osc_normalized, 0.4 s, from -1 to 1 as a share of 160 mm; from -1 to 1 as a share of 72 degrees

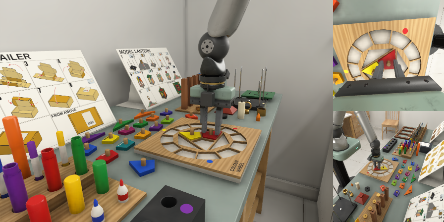R 464 -39 818, 0 0 -100, -100 -1 0, 28. Base. Camera 284 486 1040, 50 -81 -29, -86 -52 -3

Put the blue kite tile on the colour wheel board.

[0.022, 0.044, 0.100, 0.000, 0.000, 0.014, 0.50, 0.000, 0.000, 0.000]
